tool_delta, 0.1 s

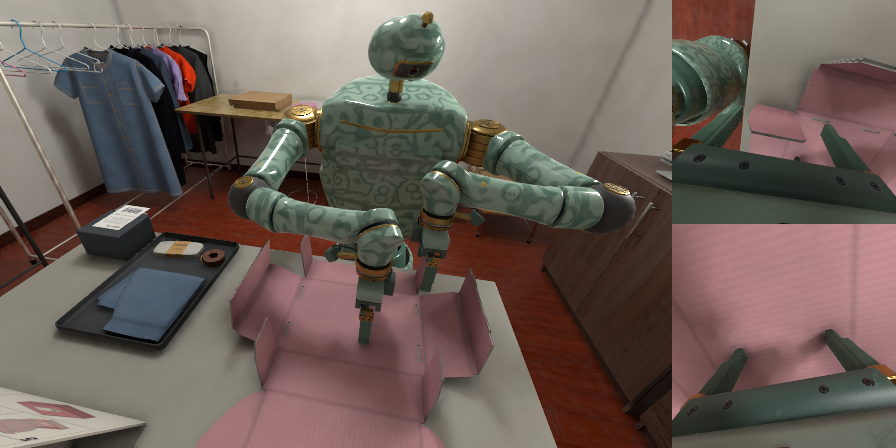R 85 501 433, 1 100 0, 18 0 98, 110. L 220 449 526, 1 100 0, -17 0 -99, 110. Base. Camera 1266, 2 54 84, 100 -4 0

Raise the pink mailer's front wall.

R501499509500500500501 L500508495500500500500 B500500500
